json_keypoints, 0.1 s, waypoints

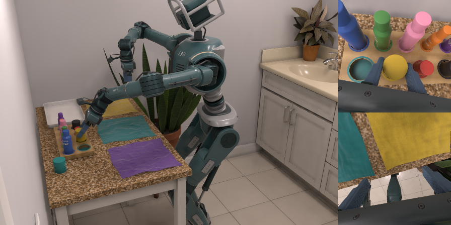R 365 -176 160, 0 0 -100, 11 -99 0, 110. L 611 176 65, 62 1 -79, 0 -100 -1, 43. Base. Camera 478 1645 785, -17 -90 -40, -98 19 -1
{"right": {"points": [364.7, -175.7, 280.1, 357.7, -111.1, 160.1, 371.9, -240.3, 160.1]}, "left": {"points": [537.2, 174.6, 159.2, 611.4, 144.0, 64.6, 611.3, 207.1, 65.2]}, "base": [0.0, 0.0, 0.000]}

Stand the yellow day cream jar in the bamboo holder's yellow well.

{"right": {"points": [364.4, -175.7, 280.5, 357.4, -111.1, 160.5, 371.7, -240.3, 160.5]}, "left": {"points": [536.6, 172.9, 158.0, 611.3, 144.6, 63.6, 610.5, 204.8, 64.0]}, "base": [0.5, -0.4, 0.000]}
